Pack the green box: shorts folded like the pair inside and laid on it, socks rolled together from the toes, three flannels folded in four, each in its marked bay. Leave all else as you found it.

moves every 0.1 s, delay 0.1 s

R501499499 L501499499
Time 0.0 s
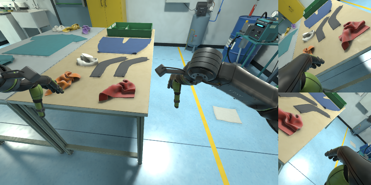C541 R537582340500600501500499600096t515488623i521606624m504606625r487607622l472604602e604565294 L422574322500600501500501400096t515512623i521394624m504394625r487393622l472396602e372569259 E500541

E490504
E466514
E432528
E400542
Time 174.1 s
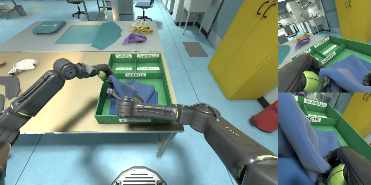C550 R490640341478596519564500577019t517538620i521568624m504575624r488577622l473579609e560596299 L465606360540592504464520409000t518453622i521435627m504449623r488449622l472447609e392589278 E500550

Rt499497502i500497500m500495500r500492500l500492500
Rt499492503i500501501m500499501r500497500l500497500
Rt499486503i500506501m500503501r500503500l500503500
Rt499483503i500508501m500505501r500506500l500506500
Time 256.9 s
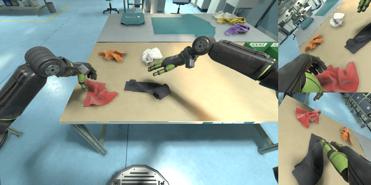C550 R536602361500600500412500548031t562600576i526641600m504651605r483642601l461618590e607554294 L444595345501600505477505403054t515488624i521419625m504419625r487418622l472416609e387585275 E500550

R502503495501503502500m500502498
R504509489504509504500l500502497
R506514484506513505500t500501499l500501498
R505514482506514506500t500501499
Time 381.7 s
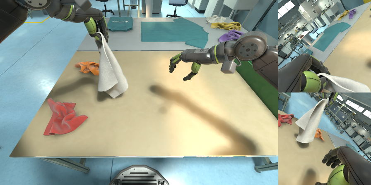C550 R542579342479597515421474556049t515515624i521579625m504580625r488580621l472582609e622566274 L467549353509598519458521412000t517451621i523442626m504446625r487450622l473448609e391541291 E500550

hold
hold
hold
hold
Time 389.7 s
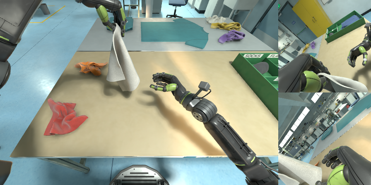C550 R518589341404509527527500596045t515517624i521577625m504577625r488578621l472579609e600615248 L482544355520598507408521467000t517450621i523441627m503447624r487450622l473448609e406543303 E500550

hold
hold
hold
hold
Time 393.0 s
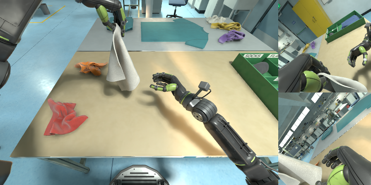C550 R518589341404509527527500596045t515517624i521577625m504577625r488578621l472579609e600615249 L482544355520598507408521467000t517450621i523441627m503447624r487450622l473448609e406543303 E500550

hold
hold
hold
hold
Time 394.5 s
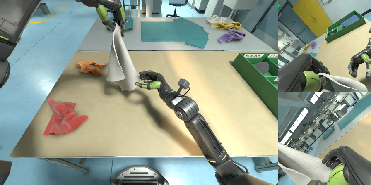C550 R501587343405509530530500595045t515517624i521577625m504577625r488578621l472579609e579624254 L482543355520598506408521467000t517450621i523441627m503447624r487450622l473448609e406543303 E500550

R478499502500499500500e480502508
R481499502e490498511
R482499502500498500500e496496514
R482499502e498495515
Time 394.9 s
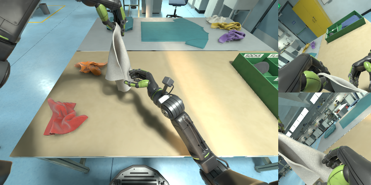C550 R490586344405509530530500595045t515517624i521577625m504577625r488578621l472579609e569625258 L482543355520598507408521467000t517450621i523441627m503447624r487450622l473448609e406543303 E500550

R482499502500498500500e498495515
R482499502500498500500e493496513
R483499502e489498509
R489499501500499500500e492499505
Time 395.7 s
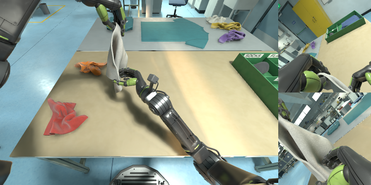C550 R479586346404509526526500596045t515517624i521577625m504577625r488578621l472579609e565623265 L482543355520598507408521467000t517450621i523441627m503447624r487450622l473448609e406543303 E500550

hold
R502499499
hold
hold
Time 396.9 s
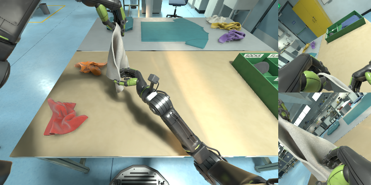C550 R479586346404509526526500596045t515517624i521577625m504577625r488578621l472579609e565623265 L482543355520598507408521467000t517450621i523441627m503447624r487450622l473448609e406543303 E500550

hold
hold
hold
hold
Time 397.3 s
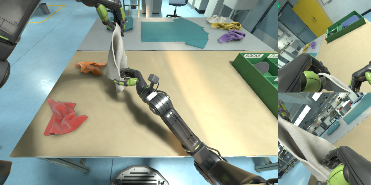C550 R479586346404509526526500596045t515517624i521577625m504577625r488578621l472579609e565623265 L482543355520598507408521467000t517450621i523441627m503447624r487450622l473448609e406543303 E500550

hold
hold
hold
hold
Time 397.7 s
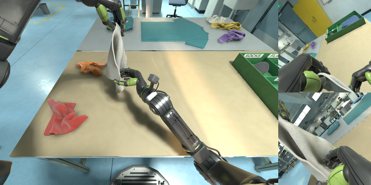C550 R479586346404509526526500596045t515517624i521577625m504577625r488578621l472579609e565623265 L482543355520598507408521467000t517450621i523441627m503447624r487450622l473448609e406543303 E500550

hold
hold
hold
hold
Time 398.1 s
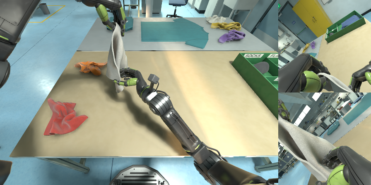C550 R479586346404509526526500596045t515517624i521577625m504577625r488578621l472579609e565623265 L482543355520598507408521467000t517450621i523441627m503447624r487450622l473448609e406543303 E500550

hold
R513494494500503500500e511499498
R526490489500507500500e517500492
R531488487501508500500e514503487 L501498498
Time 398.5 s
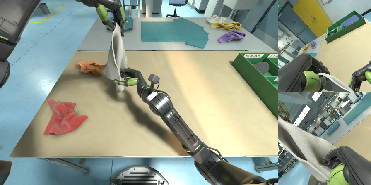C550 R481585345404509528528500596045t515517624i521577625m504577625r488578621l472579609e567623264 L482543355520598507408521467000t517450621i523441627m503447624r487450622l473448609e406543302 E500550

R528486487501508500500e506504487
R515479488500509500500e494502497
R503471489500509500500e487497512
R496467490500509500500e486493524
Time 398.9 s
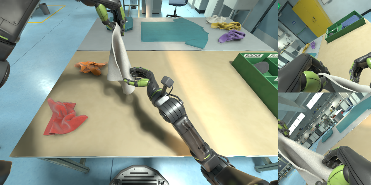C550 R492579341409509540540500592045t515517624i521577625m504577625r488578621l472579609e570624260 L482543355520598507408521467000t517450621i523441627m503447624r487450622l473448609e406543303 E500550

R496469491500508500500e488489529
R498480493500505500500e493492520
Re498497508
hold
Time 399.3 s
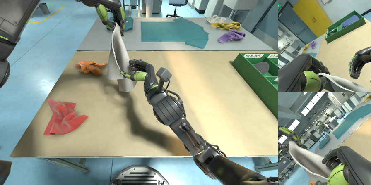C550 R491568337414509550550500587045t515517624i521577625m504577625r488578621l472579609e565621270 L482543355520598506408521467000t517450621i523441627m503447624r487450622l473448609e406543303 E500550

hold
hold
hold
hold
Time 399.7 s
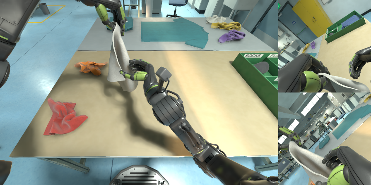C550 R491567337414509550550500586045t515517624i521577625m504577625r488578621l472579609e565621270 L482543355520598507408521467000t517450621i523441627m503447624r487450622l473448609e406543303 E500550

R500499499
hold
hold
hold
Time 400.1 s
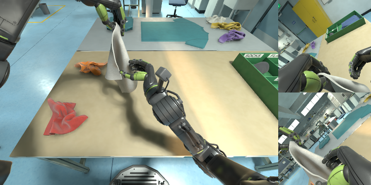C550 R490567337414509550550500587045t515517624i521577625m504577625r488578621l472579609e565621270 L482543355520598507408521467000t517450621i523441627m503447624r487450622l473448609e406543303 E500550

hold
hold
hold
hold
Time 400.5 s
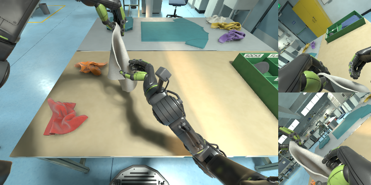C550 R490567337414509550550500587045t515517624i521577625m504577625r488578621l472579609e565621270 L482543355520598507408521467000t517450621i523441627m503447624r487450622l473448609e406543303 E500550

hold
hold
hold
hold
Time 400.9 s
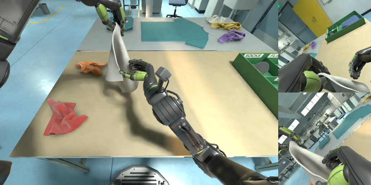C550 R490567337414509550550500587045t515517624i521577625m504577625r488578621l472579609e565621270 L482543355520598507408521467000t517450621i523441627m503447624r487450622l473448609e406543303 E500550

hold
hold
hold
hold
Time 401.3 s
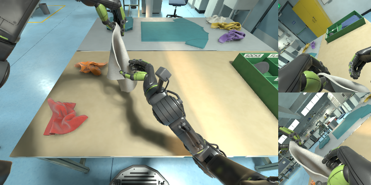C550 R490567337414509550550500587045t515517624i521577625m504577625r488578621l472579609e565621270 L482543355520598507408521467000t517450621i523441627m503447624r487450622l473448609e406543303 E500550

hold
hold
hold
hold
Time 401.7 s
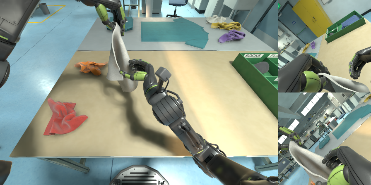C550 R490567337414509550550500587045t515517624i521577625m504577625r488578621l472579609e565621270 L482543355520598507408521467000t517450621i523441627m503447624r487450622l473448609e406543303 E500550

hold
hold
hold
hold
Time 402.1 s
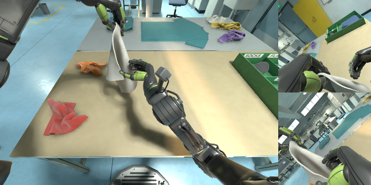C550 R490567337414509550550500587045t515517624i521577625m504577625r488578621l472579609e565621270 L482543355520598507408521467000t517450621i523441627m503447624r487450622l473448609e406543303 E500550

hold
hold
hold
hold
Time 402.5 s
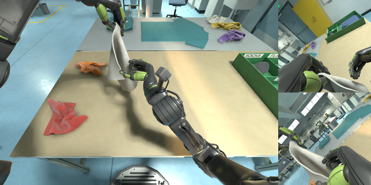C550 R490567337414509550550500587045t515517624i521577625m504577625r488578621l472579609e565621270 L482543355520598507408521467000t517450621i523441627m503447624r487450622l473448609e406543303 E500550

hold
hold
hold
hold
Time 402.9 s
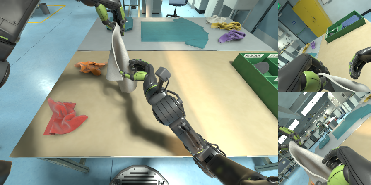C550 R490567337414509550550500587045t515517624i521577625m504577625r488578621l472579609e565621270 L482543355520598507408521467000t517450621i523441627m503447624r487450622l473448609e406543303 E500550

hold
hold
hold
hold
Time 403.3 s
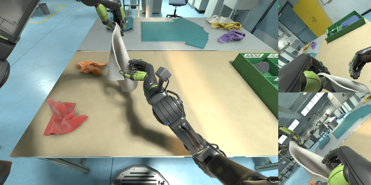C550 R490567337414509550550500587045t515517624i521577625m504577625r488578621l472579609e565621270 L482543355520598507408521467000t517450621i523441627m503447624r487450622l473448609e406543303 E500550

hold
hold
hold
hold
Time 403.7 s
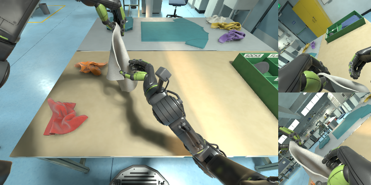C550 R490567337414509550550500587045t515517624i521577625m504577625r488578621l472579609e565621270 L482543355520598507408521467000t517450621i523441627m503447624r487450622l473448609e406543303 E500550

hold
hold
hold
hold
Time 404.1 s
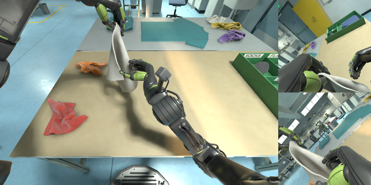C550 R490567337414509550550500587045t515517624i521577625m504577625r488578621l472579609e565621270 L482543355520598507408521467000t517450621i523441627m503447624r487450622l473448609e406543303 E500550

hold
hold
hold
hold
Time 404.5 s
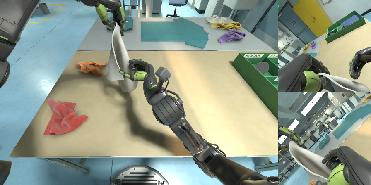C550 R490567337414509550550500587045t515517624i521577625m504577625r488578621l472579609e565621270 L482543355520598507408521467000t517450621i523441627m503447624r487450622l473448609e406543303 E500550

hold
hold
R496497503e501495509
R491496507e503489518
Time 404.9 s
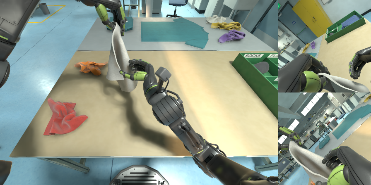C550 R490567338414509550550500587045t515517624i521577625m504577625r488578621l472579609e565621270 L482543355520598507408521467000t517450621i523441627m503447624r487450622l473448609e406543303 E500550

R489497509e504487521
R501499499
hold
hold
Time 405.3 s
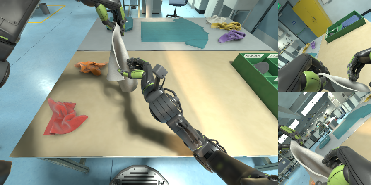C550 R489567339414509550550500587045t515517624i521577625m504577625r488578621l472579609e565619273 L482543355520598507408521467000t517450621i523441627m503447624r487450622l473448609e406543303 E500550

hold
hold
hold
hold
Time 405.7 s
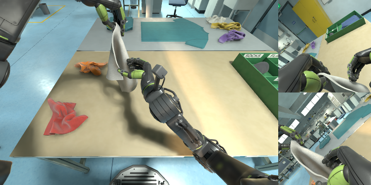C550 R488567339414509550550500587045t515517624i521577625m504577625r488578621l472579609e565619273 L482543355520598507408521467000t517450621i523441627m503447624r487450622l473448609e406543303 E500550

hold
hold
hold
hold
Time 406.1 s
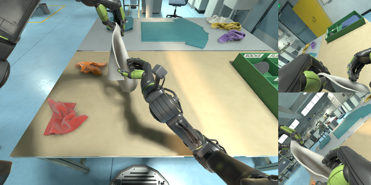C550 R488567339414509550550500587045t515517624i521577625m504577625r488578621l472579609e565619273 L482543355520598507408521467000t517450621i523441627m503447624r487450622l473448609e406543303 E500550

hold
Re510493509
Re523483520
R501500499
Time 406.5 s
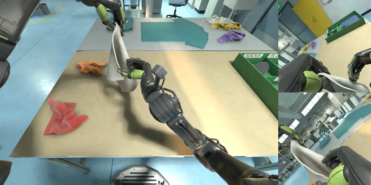C550 R488567339414509550550500587045t515517624i521577625m504577625r488578621l472579609e566619274 L482543355520598507408521467000t517450621i523441627m503447624r487450622l473448609e406543303 E500550

hold
hold
R501499499
hold
hold
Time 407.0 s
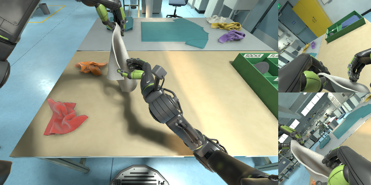C550 R488567339414509550550500587045t515517624i521577625m504577625r488578621l472579609e566619274 L482543355520598507408521467000t517450621i523441627m503447624r487450622l473448609e406543303 E500550

hold
hold
hold
hold
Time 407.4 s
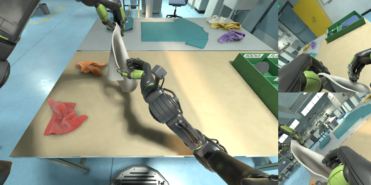C550 R488567339414509550550500587045t515517624i521577625m504577625r488578621l472579609e566619274 L482543355520598507408521467000t517450621i523441627m503447624r487450622l473448609e406543303 E500550

hold
R501498500
R501494500e501495501 L501494499e500495500
R501487499e501488500 L501487499e500488500
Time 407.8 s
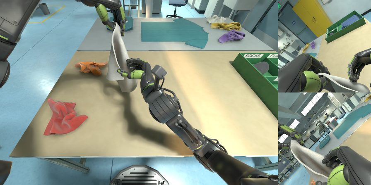C550 R488567339414509550550500587045t515517624i521577625m504577625r488578621l472579609e566619274 L482543355520598507408521467000t517450621i523441627m503447624r487450622l473448609e406543303 E500550

R501480499e500481500 L501479499e501481500
R501474498e498478502 L501474498e502477501
R501472498e498477504 L501472498e502476501
R501476498e499478502 L501476498e501478501
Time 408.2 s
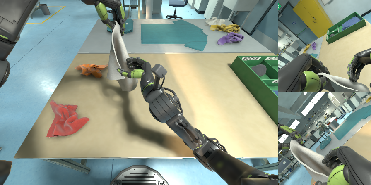C550 R488566339414509550550500587045t515517624i521577625m504577625r488578621l472579609e565618274 L482542355520598506408521467000t517450621i523441627m503447624r487450622l473448609e406542303 E500550

R501478499e500479500 L501478499e501479501
R501479499e501479499 L501479499e500480500
R500478499e500479500 L501478499e501479500
R500480499e501480499 L501479498e500480500
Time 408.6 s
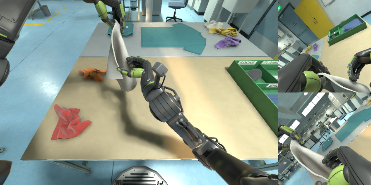C550 R488565339414509550550500587045t515517624i521577625m504577625r488578621l472579609e565617275 L482541355520598506408521467000t517450621i523441627m503447624r487450622l473448609e406541303 E500550

R501480498e501480499 L501479498e500480500
R501482498e502481498 L501482498e500482500
R501488499e503485496 L501488499e499487500
R501495499
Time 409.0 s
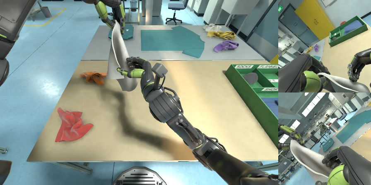C550 R488566338414509550550500587045t515517624i521577625m504577625r488578621l472579609e565617274 L482541355520598507408521467000t517450621i523441627m503447624r487450622l473448609e406541302 E500550

hold
hold
hold
hold
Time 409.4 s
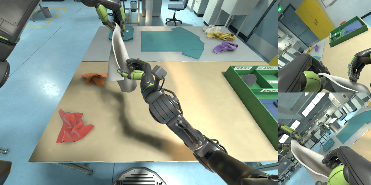C550 R488567338414509550550500587045t515517624i521577625m504577625r488578621l472579609e566619273 L482543355520598507408521467000t517450621i523441627m503447624r487450622l473448609e406543302 E500550

hold
hold
hold
hold
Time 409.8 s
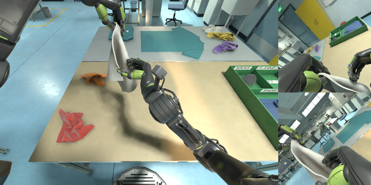C550 R488567338414509550550500587045t515517624i521577625m504577625r488578621l472579609e566619273 L482543355520598507408521467000t517450621i523441627m503447624r487450622l473448609e406543302 E500550

hold
hold
hold
hold
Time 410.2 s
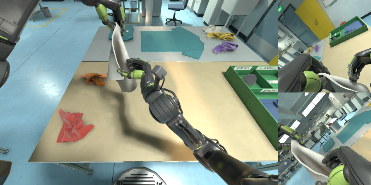C550 R488567338414509550550500587045t515517624i521577625m504577625r488578621l472579609e566619273 L482543355520598507408521467000t517450621i523441627m503447624r487450622l473448609e406543302 E500550

hold
hold
hold
hold
